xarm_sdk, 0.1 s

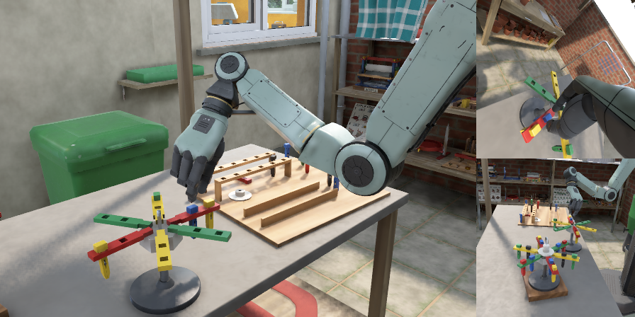R 457 332 209, 17 15 -97, -67 75 0, 10, tips 20 36 149, 21 77 150, 8 52 88, -13 49 78. Base. Camera -338 587 582, 86 -38 -34, -41 -91 -2
arm.set_servo_cartesian([456.6, 331.5, 209.3, 180.0, 13.0, -138.3])
arm.set_gripper_position(74)
arm.move_thumb(19.7, 35.8, 148.6)
arm.move_index(20.9, 77.5, 150.4)
arm.move_middle(8.0, 52.5, 88.2)
arm.move_ring(-13.5, 48.5, 78.5)
base.move(0.0, 0.0, 0.0)

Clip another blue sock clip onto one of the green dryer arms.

arm.set_servo_cartesian([481.4, 285.0, 208.8, 180.0, 18.2, -142.0])
arm.set_gripper_position(78)
arm.move_thumb(19.7, 34.7, 148.5)
arm.move_index(20.4, 77.5, 150.6)
arm.move_middle(8.0, 52.5, 88.9)
arm.move_ring(-13.5, 48.5, 78.8)
base.move(-0.2, 0.0, 0.0)
